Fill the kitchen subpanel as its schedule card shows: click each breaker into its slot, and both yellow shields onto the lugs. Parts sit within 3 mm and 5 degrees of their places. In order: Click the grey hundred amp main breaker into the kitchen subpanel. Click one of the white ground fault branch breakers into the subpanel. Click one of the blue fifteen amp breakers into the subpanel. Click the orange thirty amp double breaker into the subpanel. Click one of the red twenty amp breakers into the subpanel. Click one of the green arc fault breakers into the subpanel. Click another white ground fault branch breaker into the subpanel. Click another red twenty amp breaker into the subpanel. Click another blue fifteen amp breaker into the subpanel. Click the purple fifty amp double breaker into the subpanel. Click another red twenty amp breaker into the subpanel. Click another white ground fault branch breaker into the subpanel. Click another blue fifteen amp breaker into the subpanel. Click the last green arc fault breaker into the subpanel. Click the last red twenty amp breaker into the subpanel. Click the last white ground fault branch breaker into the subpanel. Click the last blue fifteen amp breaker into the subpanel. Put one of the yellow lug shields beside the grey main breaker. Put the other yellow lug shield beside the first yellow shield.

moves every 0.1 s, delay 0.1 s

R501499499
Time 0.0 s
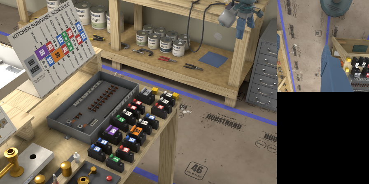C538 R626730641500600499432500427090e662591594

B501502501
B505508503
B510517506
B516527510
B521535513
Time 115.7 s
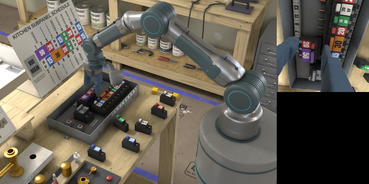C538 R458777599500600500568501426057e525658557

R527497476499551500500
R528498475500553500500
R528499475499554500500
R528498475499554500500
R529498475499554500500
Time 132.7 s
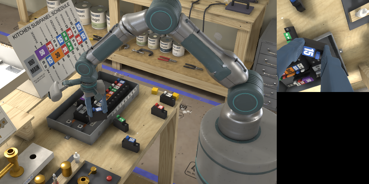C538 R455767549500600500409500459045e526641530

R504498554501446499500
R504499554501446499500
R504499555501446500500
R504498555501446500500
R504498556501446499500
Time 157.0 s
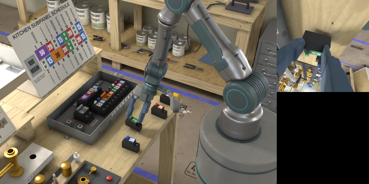C538 R504788557468587461584507446045e544640562

R505503500489497501500
R505506501493498500500
R503506500
R501505499
R500503499
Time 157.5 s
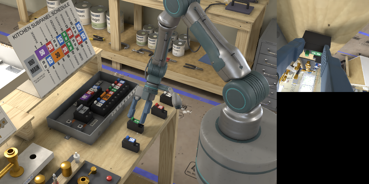C538 R506791558470579447587499450045e544649571

R500502499
hold
hold
R500499499500500500500
hold
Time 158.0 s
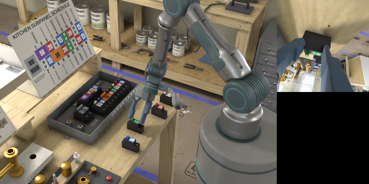C538 R506791558470579447587499450045e544650572

hold
hold
R501499498500500500512
hold
hold
hold
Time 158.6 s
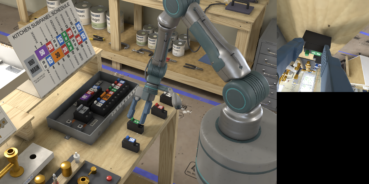C538 R506791558470579446587499450055e544650572

hold
R501499499501500501500
R501499498
R501494498
R501487499
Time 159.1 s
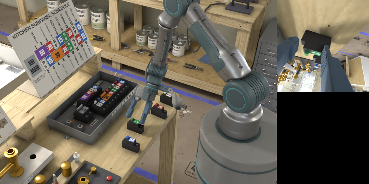C538 R506791557469579447587500450057e544649572

R499481499501505499500
R497478500502512498500
R495481500503523495500
R493486501503533492500
R493492502502540489500
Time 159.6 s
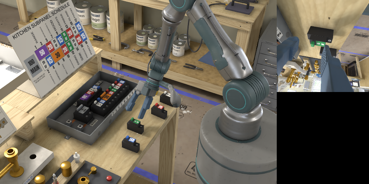C538 R505783558463582457573498431057e548640566

R493495503500543487500
R493497503499545487500
R493497502499544488500
R494498501499544489500
R494498502499544490500
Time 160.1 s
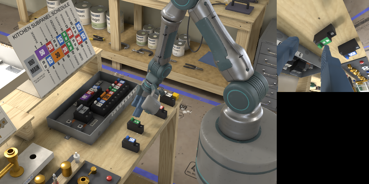C538 R501781560463592491494488401057e547631549

R495499502498544491500
R494499502498544492500
R495499502497546493500
R495499501496547494500
R495499501495550496500
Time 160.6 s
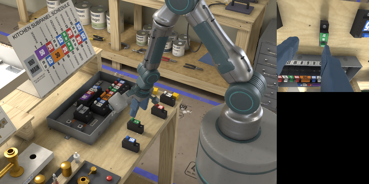C538 R498781561477597510428490431057e543630540

R495499500493552497500
R495499500492553497500
R496500499490552497500
R497501499490546497500
R497500499490537497500
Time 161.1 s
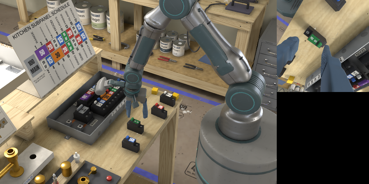C538 R495782561495599509402493517057e538632537

R497501498492525497500
R496502498495516498500
R498503499498508499500
hold
hold
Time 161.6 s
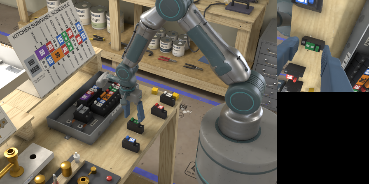C538 R493783561500600500414500551057e535636540

R501498500
hold
R502503501
R503509502
R504516502
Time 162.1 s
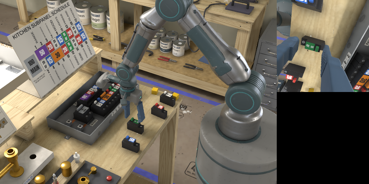C538 R494784561500600500414500550057e535636541

R502520501
R503518499
R503512498
R503505498
hold
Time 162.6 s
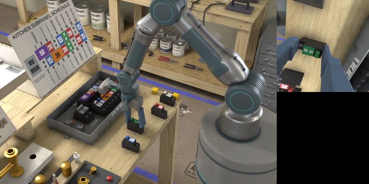C538 R495793561500600500414500550057e531641543

hold
R501499500500499501485
hold
R501499500500500500500
hold
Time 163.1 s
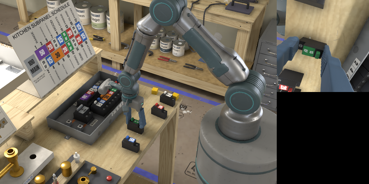C538 R495793561499600500413499549053e531642543

hold
hold
R501499499500500500496
hold
R501500499
R501500499
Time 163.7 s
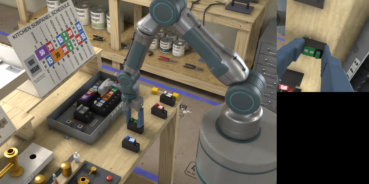C538 R495793561500600500413500550045e530642543

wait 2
R501494499
R500485500499499500500
R499473504500497500500
R497464508500493500500
R494462514500484500500
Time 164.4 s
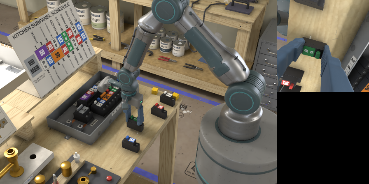C538 R494788561500600500412500548045e533638542

R490465519500473500500
R487471526500461500500
R485475530500453500500
R484481532500449500500
R484486532500448500500
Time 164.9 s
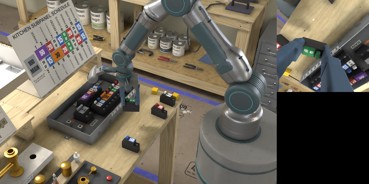C538 R489772572500600500400500496045e540633543

R483491532500448500500
R483493532501448500500
R484496532501448500500
R484497532501448500500
R483498533500448500500
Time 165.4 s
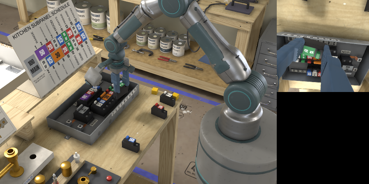C538 R480768589500600500443500418045e538638551

R483498533500448500500
R483498533501448500500
R483498533501448500500
R483499532501449500500
R484500531501451500500
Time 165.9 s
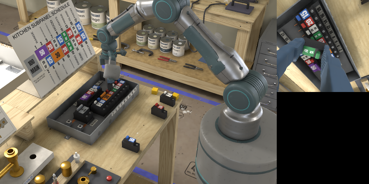C538 R471767606500600499531499405045e534649559

R486502527501457500500
R488504524501465501500
R489512520501477501500
R490519517501488501490
R494528508501495500500
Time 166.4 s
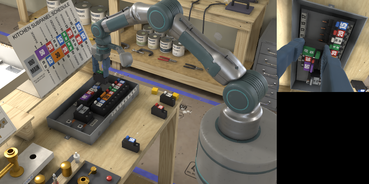C538 R463770620500600499584500447045e529662567

R498530500
R501525495
R501515495
R501506496
hold
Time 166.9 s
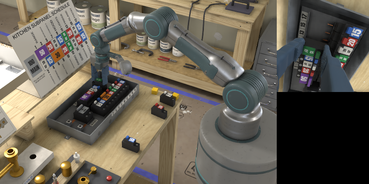C538 R462783622500600500587500450045e526671570

hold
R501498499
R501499498
R500501496
R499502494
R499505494
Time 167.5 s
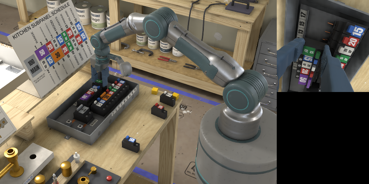C538 R461785621500600500587500450045e526672570

R500507497
R501509499
R501509499
R501510499
R500511499
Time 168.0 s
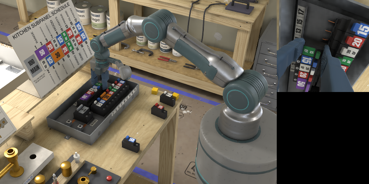C538 R461789620500600500587500450045e525674570

R500513499
R500515499
hold
R500512499
R500505499
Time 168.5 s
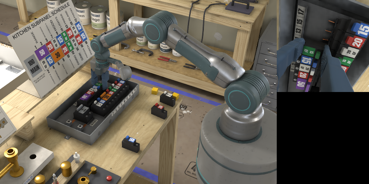C538 R461789620500600500587500450045e524676570

R501498499
R501496499
hold
hold
R502497498
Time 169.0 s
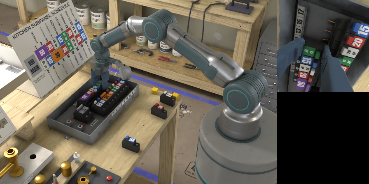C538 R461789620500600500587500450045e525674570

hold
hold
hold
R502497498500500500512
hold
hold
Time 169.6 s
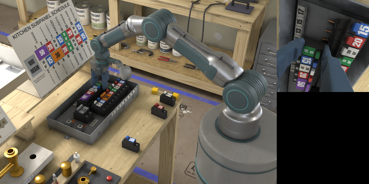C538 R461789620500600500587500450045e525674570

R501498499
hold
R501498499
R501493499
R501486498
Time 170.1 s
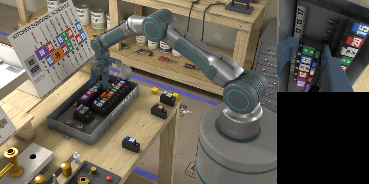C538 R461788620500600500587500450057e525674570

R503480497501502500500
R507476495501505500500
R512476493500513500500
R519483490499526500500
R525490487499539500500
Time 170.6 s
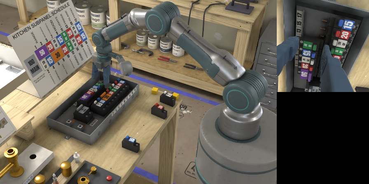C538 R465779618500600500579500439057e528665567

R530495483500549500500
R533497482500553500500
R534498481499555500500
R534499482499556500500
R534499482499556500500
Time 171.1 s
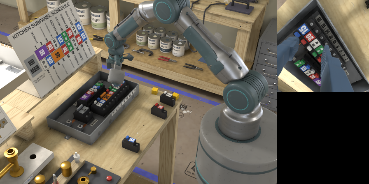C538 R480777610500600500503500400057e535651564

R534499482499556500500
R534499482500556500500
R534499481500556500500
R534499481500555500500
R535500481499555500500
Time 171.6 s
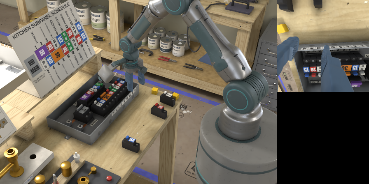C538 R497777601500600500418500443057e543641560

R535501481500555500500
R534502481500554500500
R531503482500550500500
R529504484500543500500
R526506486500532500500
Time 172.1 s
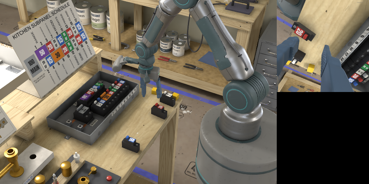C538 R514779592500600500406500533057e550634558

R522508488500521500500
R515510491500511500500
R509509495
hold
R502500499500500499500
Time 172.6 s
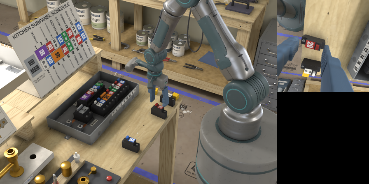C538 R522783587499600500418499557057e552633558

hold
hold
R500499499
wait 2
R500504498
R500510497
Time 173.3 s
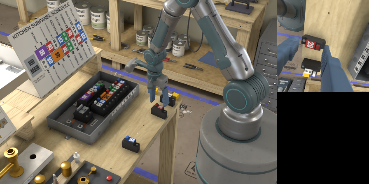C538 R522783588500600500418500557057e551633558

R500517497
R500519498
R502517498
R503511498
R503505497
